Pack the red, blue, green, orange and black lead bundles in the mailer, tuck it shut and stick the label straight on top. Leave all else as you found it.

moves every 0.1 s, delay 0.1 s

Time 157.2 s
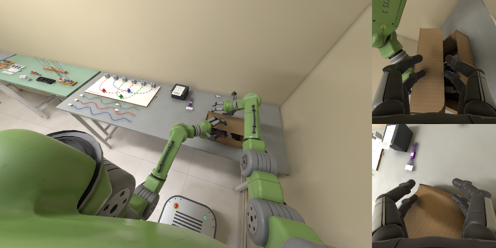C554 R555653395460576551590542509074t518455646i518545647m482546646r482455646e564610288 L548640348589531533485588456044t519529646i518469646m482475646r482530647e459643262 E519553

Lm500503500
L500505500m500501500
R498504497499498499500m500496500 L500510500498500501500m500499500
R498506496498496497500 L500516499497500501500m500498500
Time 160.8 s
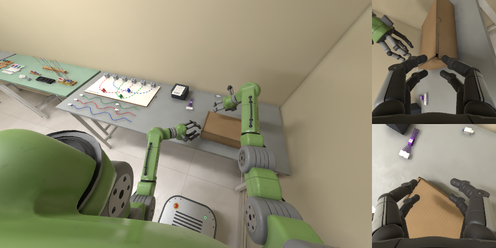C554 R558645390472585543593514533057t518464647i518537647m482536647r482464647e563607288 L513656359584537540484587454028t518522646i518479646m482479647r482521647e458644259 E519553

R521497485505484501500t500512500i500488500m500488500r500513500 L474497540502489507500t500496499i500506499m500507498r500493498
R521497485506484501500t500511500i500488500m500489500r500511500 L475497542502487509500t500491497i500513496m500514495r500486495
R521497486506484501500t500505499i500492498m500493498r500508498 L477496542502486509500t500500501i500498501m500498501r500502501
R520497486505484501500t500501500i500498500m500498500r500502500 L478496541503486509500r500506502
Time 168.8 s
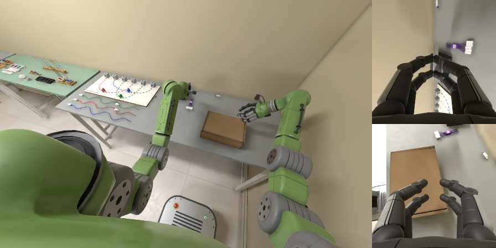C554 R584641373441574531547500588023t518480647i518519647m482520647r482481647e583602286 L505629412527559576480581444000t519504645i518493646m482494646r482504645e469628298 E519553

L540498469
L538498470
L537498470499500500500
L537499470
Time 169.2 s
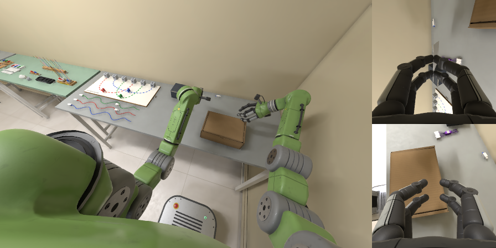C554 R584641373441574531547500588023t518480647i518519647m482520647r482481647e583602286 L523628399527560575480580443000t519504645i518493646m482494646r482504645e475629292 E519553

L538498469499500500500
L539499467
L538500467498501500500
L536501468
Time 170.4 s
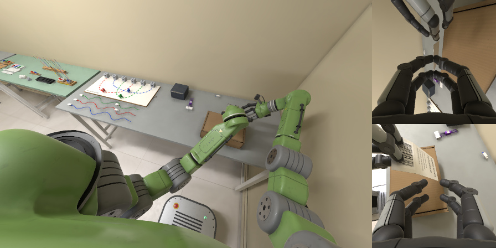C554 R584641373441574531547500588023t518480647i518519647m482520647r482481647e583602286 L562630366526564572478577440000t519504645i518493646m482494646r482504645e490627282 E519553

Le504504503
hold
hold
L497504498
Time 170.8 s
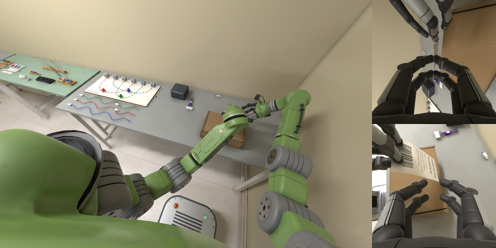C554 R584641373441574531547500588023t518480647i518519647m482520647r482481647e583602286 L562630366526564572478577439000t519504645i518493645m482494646r482505645e490627282 E519553

L495510495
L494515494
L494518493500499500500
L496517495
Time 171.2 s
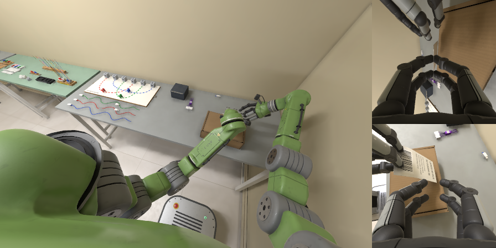C554 R584641373441574531547500588023t518480647i518519647m482520647r482481647e583602286 L560636364526564572479577439000t519504645i518493645m482494646r482505645e487630279 E519553

R498500499 L497515496500500500500
R493502501 L497512495
R487505502501501500500 L497511492
R479510504e490514499 L496513490e497502497
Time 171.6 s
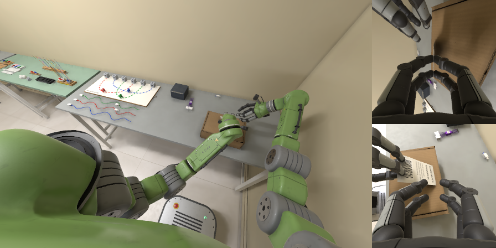C554 R581642374441574532548500588023t518480647i518519647m482520647r482481647e582603285 L559642362526564572479577439000t519504645i518493645m482494646r482505645e484633277 E519553

R474513506500502500500 L495514490
R474514506 L495514492
R477514505 L496512494t500490495i500518490m500519490r500487494
R483514502501501500500 L498510495t500497498i500506497m500507497r500495498
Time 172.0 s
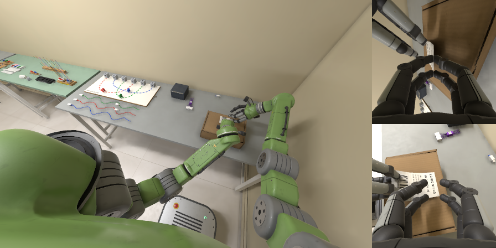C554 R571648377442574533549500587023t518480647i518519647m482520647r482481647e577609285 L558648358526564572479577439000t519504645i518493645m482494646r482505645e481635274 E519553

R488512500 L499508497t500501500i500499500m500499500r500501500
R494511499 Lt500501500m500499500r500501500
R497511499 Lt500502500i500498500m500498500r500502500
R498510499 Lt500502500i500498500m500498500r500502500
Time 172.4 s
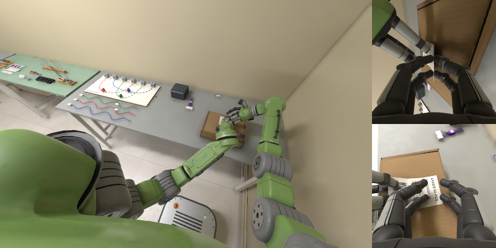C554 R568653377442574534550499587023t518480647i518519647m482520647r482480646e575612285 L558650358526564572479577439000t519506646i518492646m482492646r482507646e480635273 E519553

R498509499 Lt500506500i500494500m500494500r500506500
R499509499 Lt500513500i500490500m500490500r500513500
Rr500500501 Lt500514500i500492501r500514500
L499499499t500511500i500494501r500512500
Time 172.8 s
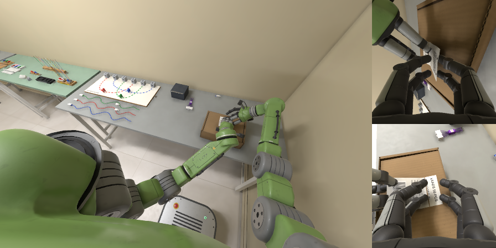C554 R568653378442574535550499587023t518480647i518519647m482519646r482479646e575612285 L558651359526564572479577439019t519519646i518484646m482484646r482517646e481635274 E519553

Lt500506500r500508500
Rm500502501
L499500500t500495499i500508498m500508498r500493498
Rr500502501 Lt500487496i500517494m500517494r500481494
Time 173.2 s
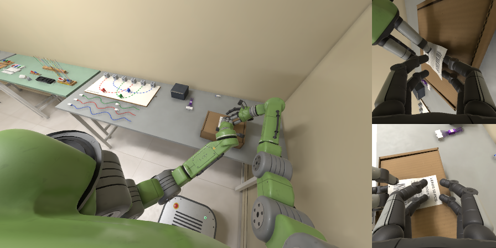C554 R568653378442574534550499587023t518480647i518519647m482519646r482479646e575611285 L558651359526564572479577440025t519523646i518482646m482483646r482523646e480635274 E519553

Rm500503502 Lt500481494i500524490m500523490r500474491
Lt500486495i500518492
Lt500490497i500512495m500513495r500485494
Rr500502501 Li500511496m500513495r500485494
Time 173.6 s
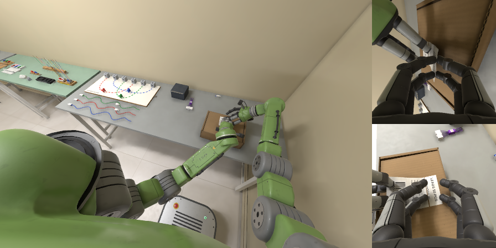C553 R568653378442574535550499587023t518480647i518519647m482519646r482479646e575611285 L558651359526564572479577439000t519509643i518497641m482496641r482509643e481635274 E519553

R498509498 L499500500i500511495
Rm500504501 Lt500492497
Lt500493497r500486493
L500500501
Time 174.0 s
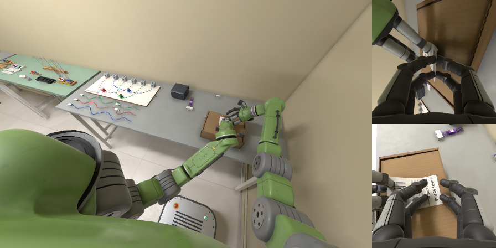C553 R568653378442574535550499587023t518480647i518519647m482520646r482480647e575612285 L558651359526564572479577439000t519509644i518498642m482497642r482508644e480635274 E519553

Lt500495497i500508495m500509494r500489494
Lt500499499i500502498m500502498r500497498
Lt500502500i500498500m500498500r500502500
Lt500503500i500497500m500497500r500503500
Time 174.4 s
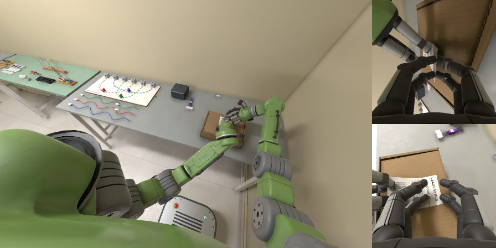C553 R568653378442574534550499587023t518480647i518519647m482520646r482480647e575611286 L558651359526564572479577439000t519510643i518497642m482496642r482509643e481635274 E519553

Lt500503501i500497501m500496501r500504501
Rm500503502 Lt500503500i500497500
Lt500506501i500493502m500493502r500506501
Lt500510502i500487503m500488503r500510502
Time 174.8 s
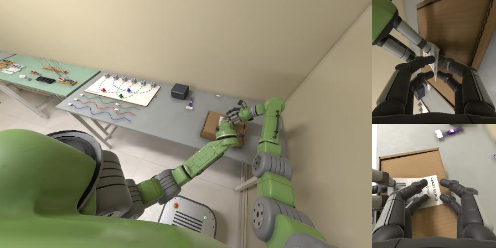C553 R568653378442574535550499587023t518480647i518519647m482520647r482480647e575611285 L558651359526564572479577439005t519515644i518493642m482492643r482513644e481635274 E519553

Lt500511503i500487504m500488503r500512503
Lt500510502i500489503m500490502r500511502
Lt500507502r500508502
Rm500504502 L499499499t500504501m500497501r500504501
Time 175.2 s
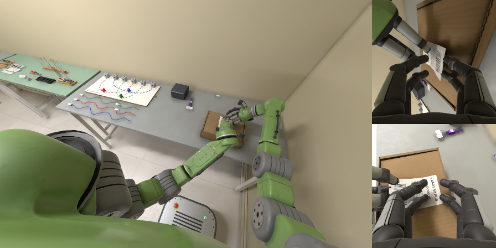C553 R568653378442574535550499587023t518480647i518519647m482519647r482480647e575612285 L558651359526564572479577439031t519527647i518480646m482480646r482525647e481635274 E519553

L499498497t500496499i500505499m500505499r500494499
Rm500505501 L499498496t500487496i500515495m500515495r500482494
R498508498 L498499495t500481494i500523491m500523491r500474490
L497500495t500487495i500517493m500516493r500482492
